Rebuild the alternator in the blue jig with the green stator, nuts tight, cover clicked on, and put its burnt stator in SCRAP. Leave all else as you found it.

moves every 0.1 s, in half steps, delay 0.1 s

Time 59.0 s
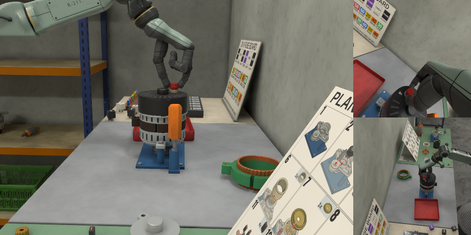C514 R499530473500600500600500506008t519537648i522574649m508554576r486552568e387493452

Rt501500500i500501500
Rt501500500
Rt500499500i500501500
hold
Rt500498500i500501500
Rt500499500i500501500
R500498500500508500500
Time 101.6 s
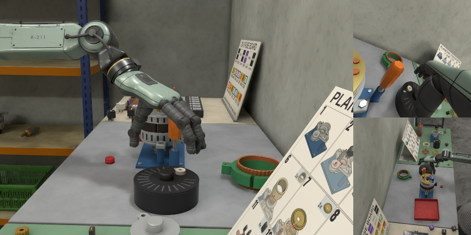C514 R495556420513599492584485448115t519475641i527638642m505632643r484637638e374497445

Rt502511506i494488505m503429452r502417457
Rt500508504m503458453r503445445
Rm502488477r502481462
Rm500498492
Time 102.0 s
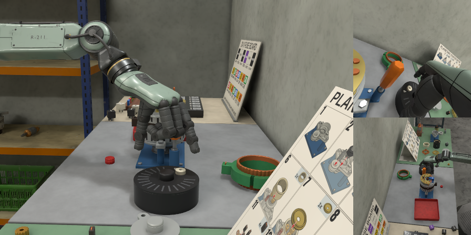C514 R495556420513599492584485448084t520486647i520626648m508554595r486550592e374497445

Rm500499496r501499492
hold
Rm500500498
hold
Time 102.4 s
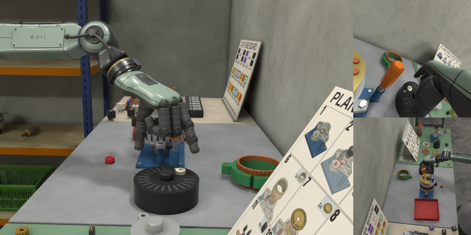C514 R495556420513599492584485448083t520487647i520626648m508552590r487548581e374497445

R500496502500496502500t500509502i500490502
R499486504500488502500t500512502i500486502
R499476506500480502500t500514501i500486501
R497466507500472502500t500511500i500489500
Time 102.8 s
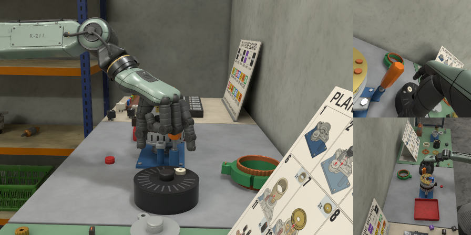C514 R495554421512599493588486454067t520497649i520614650m508553589r487548580e374497445

R497458507498466502500t500510500i500490500
R496458509498464502500t500509500i500490500
R498460510499464504500t500510500i500490500
R498458510499464504500t500510500i500490500
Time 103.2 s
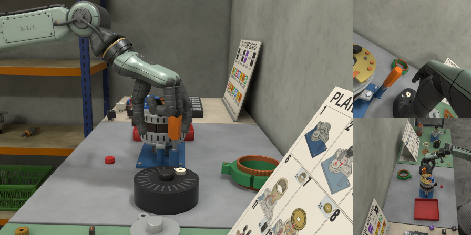C514 R494545423512599494597487478048t520510649i520600650m508553589r487548580e372497444

R498458510500464502500t500509500i500489500
R498462512500464502500t500509500i500489500
R497466516499464504500t499510500i500490500
R495468517499464504500t500510500i500495500
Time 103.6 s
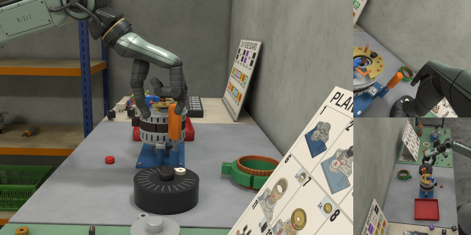C514 R493537426512599497599489505029t520522649i520586650m508553589r487548580e374497442

R494472519499464504500t500502499i500496499r500500499
R494476523499466504500t501514496i502483496m500500498r500500497
R493480525499466504500t500502500i500499500m500500501r499500500
R492482529499464504500t500504500i500499500m500500501r500500501
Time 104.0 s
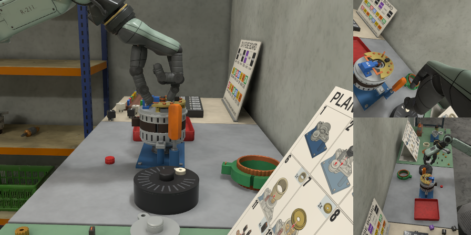C514 R492531431510600498594491532011t520533647i521574648m508553588r487548578e378496440

R492488531501464504500t501514497i502489497m500500498r500500498
R491492535501464504500t500498501i499504501m500499500r500500501
R491494537499464504500m500500501r500500501
R489498539499466504500
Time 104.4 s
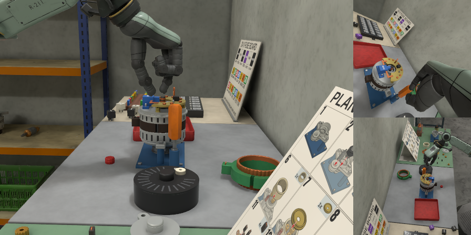C514 R490528438508600500582494557008t520537648i521575649m508552589r486548579e383494439

R489500539499466504500
R490500541499464504500
R490500541499464504500
R488500540499464504500
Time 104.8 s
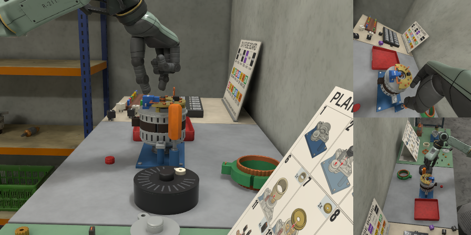C514 R487528447505600500564496577017t520531649i520581650m508553590r487548580e387493439

R489500539499464504500
R488500540499466504500
R490498541499466504500
R490500543499464504500
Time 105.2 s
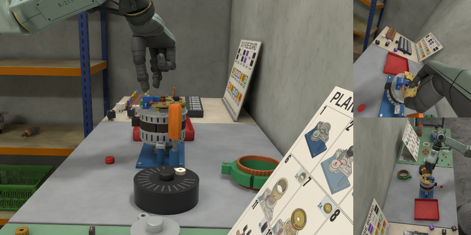C514 R485528456503600500541499591017t520531649i520581650m508553590r487548580e392491440

R490500541499464504500
R489500539499468504500
R490500533502474502500
R494500523502482502500
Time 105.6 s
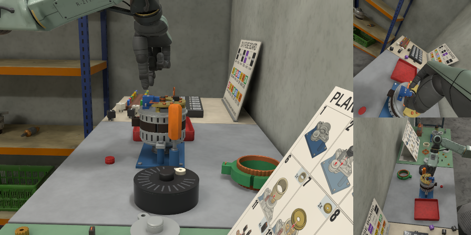C514 R482528465501600500517500599017t520531649i520581650m508553590r487548580e398489442

R495498513500490502500
R499498504500496500500
R500500500
hold
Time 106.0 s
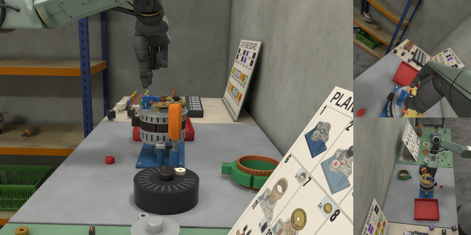C514 R482528467500600500510500600017t520531649i520581650m508553590r487548580e400488443

hold
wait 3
R500510500
R500522500
R500528500
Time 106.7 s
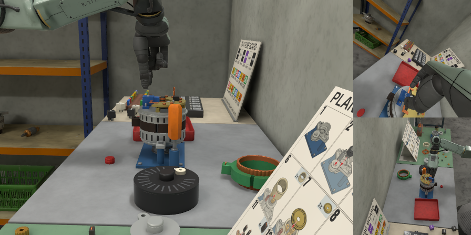C514 R482529467500600500510500600017t520531649i520581650m508553590r487548580e400488443

R500528502
R500526502
R500522500
R500518500
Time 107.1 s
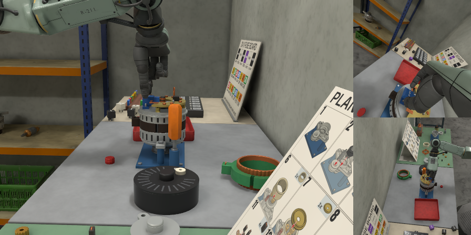C514 R482535467500600500510500600017t520531649i520581650m508553590r487548580e399488443

R500514500
hold
hold
Rt500504500i500498500
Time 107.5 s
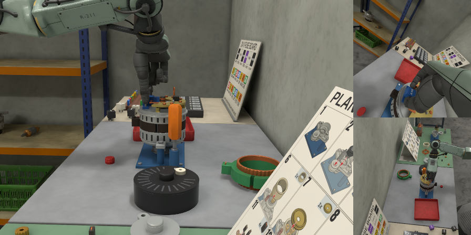C514 R482538467500600500510500600017t520531649i520581650m508553590r487548580e399489443

Rt500507500i501495500
Rt500507500
Rt500506500i501495500
Rt500501500i500499500
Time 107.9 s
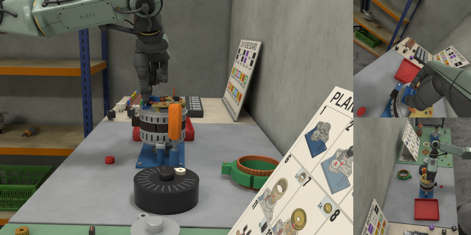C514 R482538467500600500510500600010t520536649i521577650m508553590r487548580e399489443

Rt501509497i501491497m500500498r500500498
Rt502518494i503482494m500499496r500500496
Rt502524491i504477491
Rm500500496r500500496
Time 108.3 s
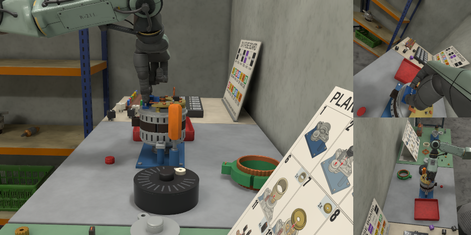C514 R482538467500600500510500600006t520538649i521575650m508552588r487549578e399489443

Rt502524492i503476492m500500496r500500497
Rm500500496r500500497
Rm500500496r500501497
hold
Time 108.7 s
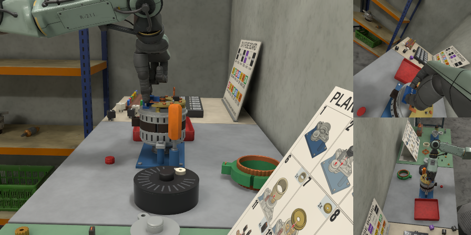C514 R482538467500600500510500600005t519539648i521575650m508552583r487549573e399489443

Rt503523492i504478492m500500496r500501497
R500492500
R500482500t503522492i504479492m500501497r500501497
R498474502
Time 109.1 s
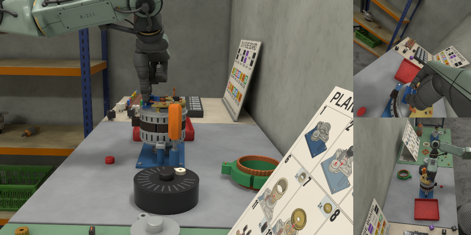C514 R482537467500600500510500600006t519539648i521575650m508552578r487550570e399489443

R495472505
R481474525t503523492i503477491m500501499r500501499
R467478547
R453492566500498498500
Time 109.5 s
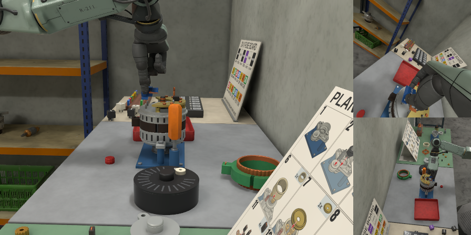C514 R480532469500600500510500599006t520539648i522575650m508554576r487551568e398489444

R447510575
R447538573500500498500
R453560566
R453572562
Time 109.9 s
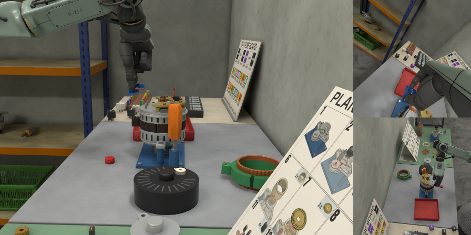C514 R469534485502600499509500600006t520539648i522575650m508554576r486551567e387493449

R453576562500500498500
R453578562
R453576562501500496500
R454572560
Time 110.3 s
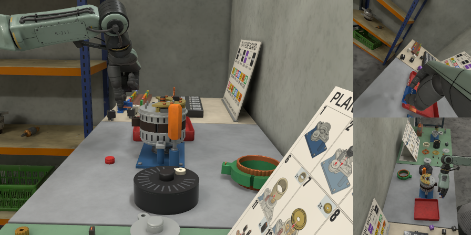C514 R459550499502600499509501600006t520539648i522575650m508554576r486551567e376496451

R458566557
R469554545502500498500
R478540530t504524492
R487530516
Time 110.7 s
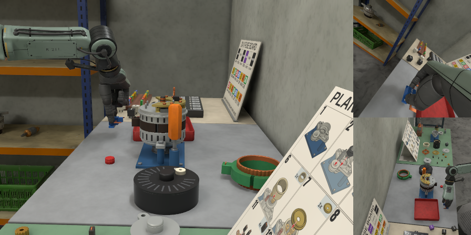C514 R450565511503600499509501600006t520539648i522575650m508554576r486551567e370497452

R495522507
R500516502
R500512500500500498500
R500508498
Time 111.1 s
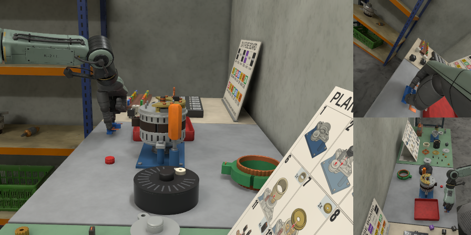C514 R449570513504600499509500600006t520539648i522575650m508554576r486551567e370497452

hold
R500500500
hold
Rt503518494i502482494
